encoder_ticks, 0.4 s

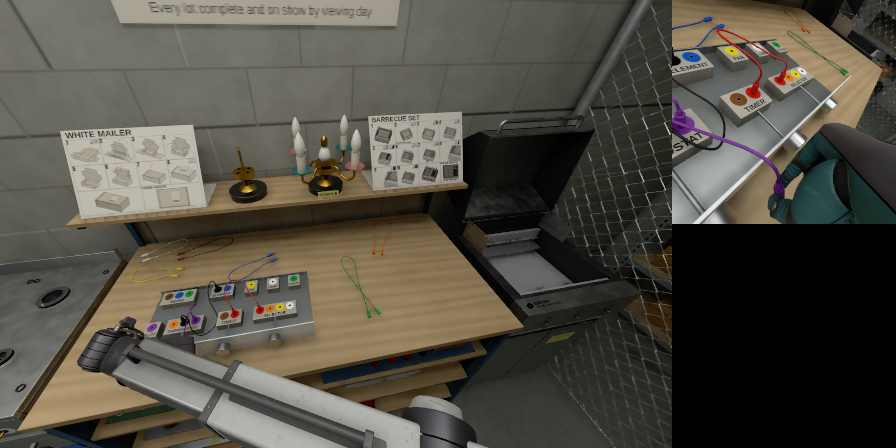R joints -59 86 196 -25 -102 139, 452 514 79, 11 18 -98, 21 -97 -15, 0, tips 15 39 121, 16 61 122, 7 32 72, -8 28 65, -17 31 57. Torso joints 692. Base. Camera 37 153 825, 77 -18 -61, -23 -97 0
1372,3032,196,1769,884,3626,0,15,39,121,16,61,122,7,32,72,-8,28,65,-17,31,57,692,0,0,2048

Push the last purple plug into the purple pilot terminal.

1372,3103,205,1723,889,3579,0,17,51,117,18,49,119,7,32,71,-8,28,64,-17,31,57,692,0,0,2048
